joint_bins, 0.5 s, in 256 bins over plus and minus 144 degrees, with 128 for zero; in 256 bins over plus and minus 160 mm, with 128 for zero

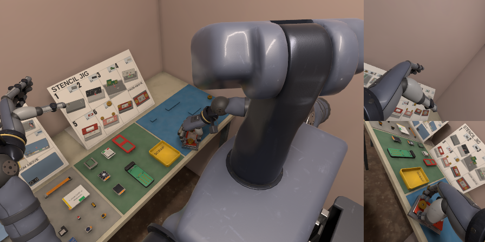R joints -17 62 -6 119 58 -46 -5, 403 -318 44, 1 0 -100, 85 53 1, 34, tips 15 22 124, 24 71 125, 7 71 126, -10 40 66, -21 39 59. L joints 32 13 -4 113 60 -52 51, 587 75 441, 18 -98 -9, -95 -15 -29, 96, tips 15 12 123, 21 -106 124, 4 -106 125, -13 -107 122, -28 -104 102. Torso joints 796. Base. Camera -1 225 824, 46 -55 -70, -77 -64 0

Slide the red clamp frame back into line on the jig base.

128 128 128 128 127 127 129 71 128 132 127 128 125 128 128 124 127 128 128 127 128 128 128 128 128 128 128 128 128 128 255 128 128 128 128 128 128 128 128 128 128 128 128 128 128 128 128 128 128 128
